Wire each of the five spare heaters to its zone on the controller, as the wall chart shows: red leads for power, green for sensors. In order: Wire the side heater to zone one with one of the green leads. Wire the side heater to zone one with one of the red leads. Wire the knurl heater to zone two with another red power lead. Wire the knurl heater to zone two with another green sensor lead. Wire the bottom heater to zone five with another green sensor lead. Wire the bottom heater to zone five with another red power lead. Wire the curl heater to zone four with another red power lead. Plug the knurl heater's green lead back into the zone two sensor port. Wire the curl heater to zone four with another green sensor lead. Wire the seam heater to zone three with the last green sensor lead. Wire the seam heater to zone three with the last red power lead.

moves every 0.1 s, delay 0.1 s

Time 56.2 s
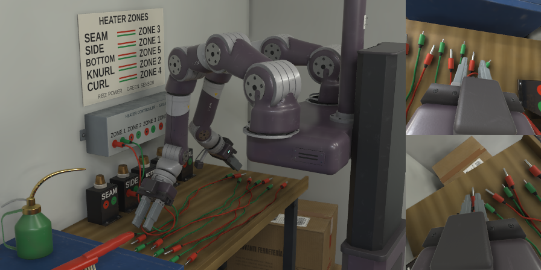C514 R528654733556571543560501420011e521552691 L453655605462571441416500554028e488547626

R515503510500504500500
R514504510500504500500
R511506507500503500500
R506508503
R502509500
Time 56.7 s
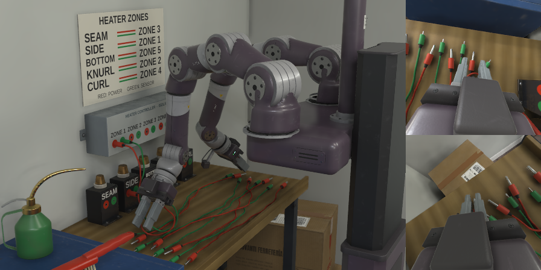C514 R535657738559571539555500416011e524555696 L453655605462571441416500554028e488547626

R501509499
R500506499
hold
hold
R501499499501500500495
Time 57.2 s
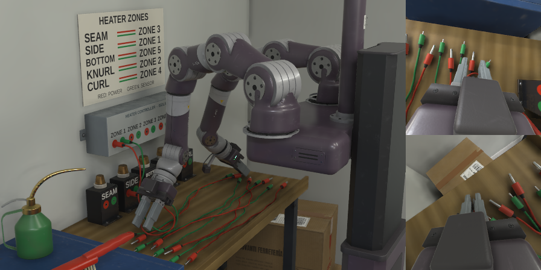C514 R535661738559571539555500416011e524559696 L453655605462571441416500554028e488547626

hold
hold
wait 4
R502498497
R504496494
R504497493
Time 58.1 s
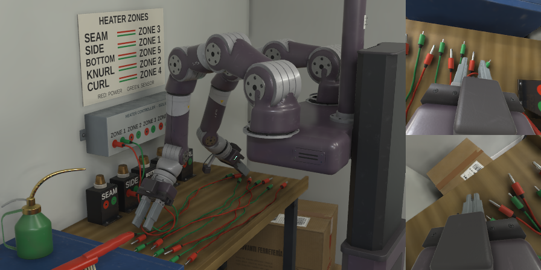C514 R535661737559570539555501416005e524558696 L453655605462571441416500554028e488547626

R504501494500500500510
R503502496499500500506
hold
R501499499
R501498499
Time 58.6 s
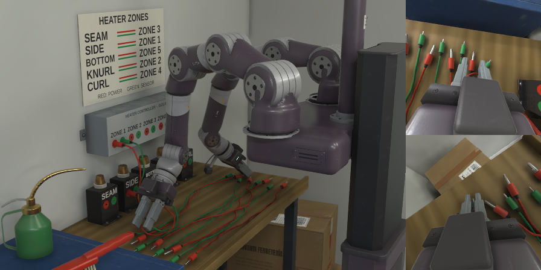C514 R536661736559571539555500416011e524557695 L453655605462571441416500554028e488547626

R501494499
R500490498
R496486496
R492485494501501500517
R485488491
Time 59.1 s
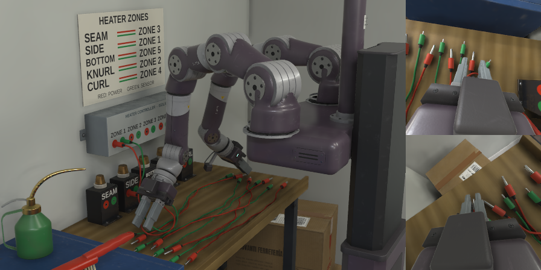C514 R535657735559571539555500416011e523553694 L453655605462571441416500554028e488547626

R482493488500500500500
R485495489
R489497492
R495498496
hold
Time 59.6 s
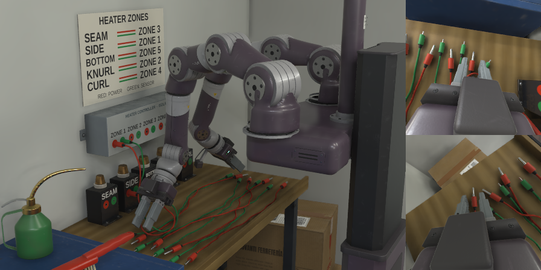C514 R527654730559571539554501416028e520552690 L453655605462571441416500554028e488547626

hold
hold
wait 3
R501502500500502500490 L501503499500500500495
R500506500500503500500 L501507499
R500508500500503500500 L500509500
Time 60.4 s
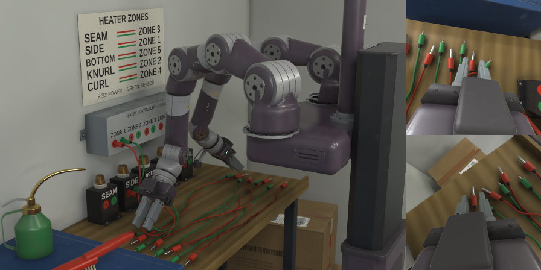C514 R527655730560571538553501415018e520554690 L453656605462571441416500554023e488548627

R500509500500503500500 L500508500
R501509500 L501508499
R501508500 L501508499500500500500
R500507500 L501507498
R500506499 L501506499
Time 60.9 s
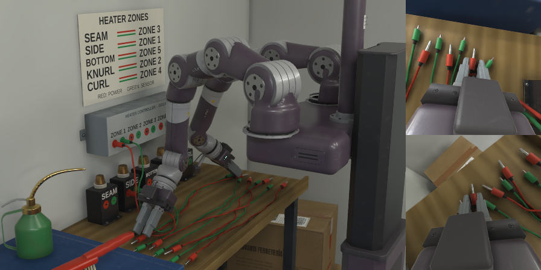C514 R527660731561571535550500413018e520560691 L453661605462571441416500554023e487553627

R501503499
hold
R501499499
hold
R500499499500500500482 L500500498500500500477
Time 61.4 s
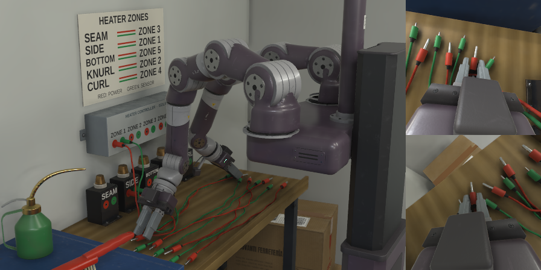C514 R527661731561571536550500413018e520561691 L453662605462571441416500554023e488554627

hold
hold
R501499499
hold
hold
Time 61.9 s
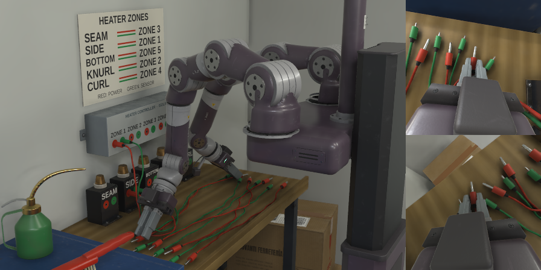C514 R527661731561571536550500413014e520561691 L453662605462571441416500554013e487554627

hold
hold
hold
hold
R502492496 L502496498
R504484493 L504491497
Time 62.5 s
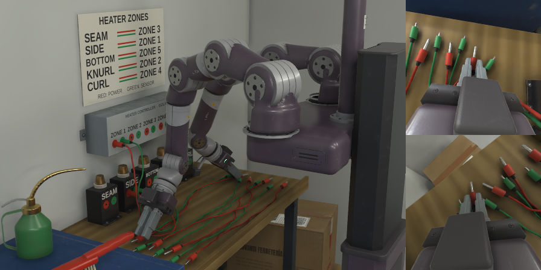C514 R527661731561571536550500413014e520560690 L453662605462571441416500554013e488553627

R506477489500496500500 L507484495500501500500
R510475485500491500500 L510480494500502500500
R512480483500486500500 L516482491500504500500
R512487484500483500500 L522485488499507500500
R507491485500482500500 L528489485499511500500
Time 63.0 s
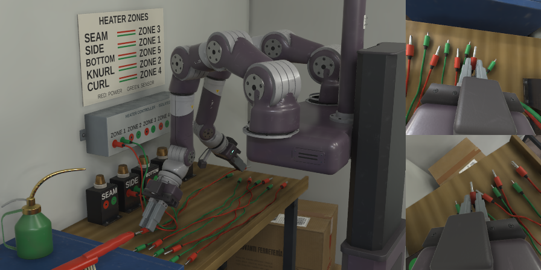C514 R531651724554571545564501423014e519544685 L459654602458571443419500559013e492543627

R502493486499482500500 L532492483500513500500
R498493487499482499500 L532492484500513500500
R495492487500481500500 L529490486500513500500
R492493487500481500500 L523486491500514500500
R491493487500481500500 L516480498500514499500
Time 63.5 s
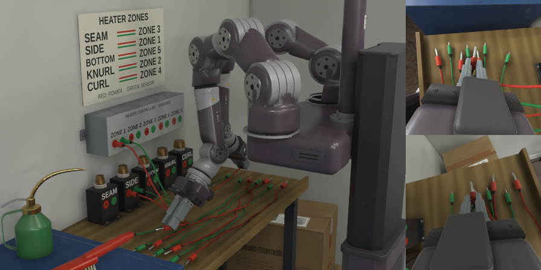C514 R530647716533571562588500453014e517538676 L476647594444571457438499579013e505539629

R489493487500481500500 L508473505499514499500
R487493487500481500500 L502469511499514500500
R487493487500482500500 L499466514500513501500
R488493487499482500500 L496464517500513501500
R488493487499481501500 L494465520500514500500
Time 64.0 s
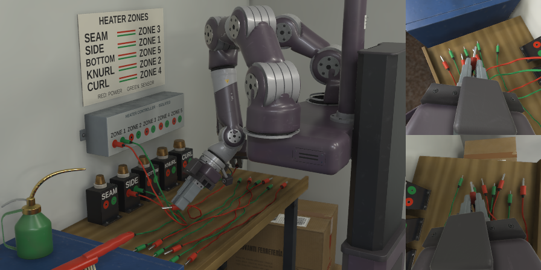C514 R524644710512571569599500483014e517534668 L478633599436571471459500591013e513521626

R487493486500481501500 L494468522500514500500
R487493486500481500500 L494470524499514501500
R487493486500481500500 L493473527500514501500
R488493486500481500500 L493476529500514500500
R487492486500481500500 L493478530500513500500
